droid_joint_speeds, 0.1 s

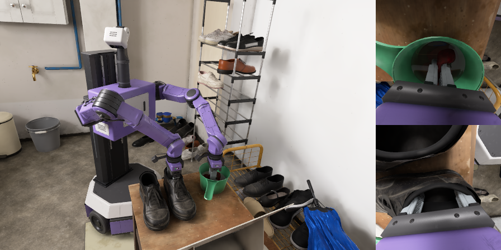R joints 123 19 39 106 -47 -57 23, 456 -111 552, 0 -1 -100, -81 59 -1, 74. L joints 98 0 55 51 97 83 -121, 602 20 557, 0 0 -100, -65 76 0, 11. Torso joints 419. Base. Camera 951 -834 1277, -46 77 -43, 84 54 6

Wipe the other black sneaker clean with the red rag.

[0.28, 0.08, 0.10, 0.06, 0.32, -0.29, -0.02, 0.00, 0.43, 0.01, -0.10, 0.11, 0.26, 0.25, -0.15, 0.93, 0.000, 0.000, 0.000, 0.00]
